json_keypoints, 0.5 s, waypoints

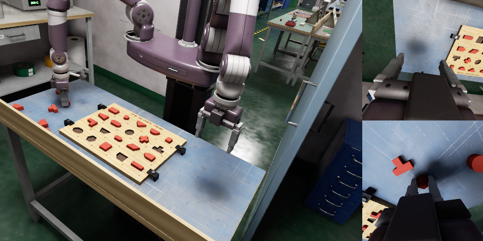R 340 -369 22, -1 1 -100, -59 -80 0, 30. L 371 381 235, 1 0 -100, 0 -100 0, 94. Base. Camera 953 564 682, -74 -39 -55, -54 83 15
{"right": {"points": [340.5, -370.1, 142.4, 354.4, -349.5, 22.4, 324.9, -389.4, 22.4]}, "left": {"points": [370.5, 380.3, 355.4, 371.4, 323.5, 235.3, 371.4, 437.5, 235.5]}, "base": [0.0, 0.0, 0.000]}

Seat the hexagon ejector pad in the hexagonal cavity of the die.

{"right": {"points": [342.5, -363.7, 170.4, 347.5, -355.0, 50.4, 335.7, -371.1, 50.4]}, "left": {"points": [371.2, 379.9, 355.4, 372.0, 323.0, 235.3, 372.0, 437.0, 235.5]}, "base": [-0.2, 0.0, 0.000]}
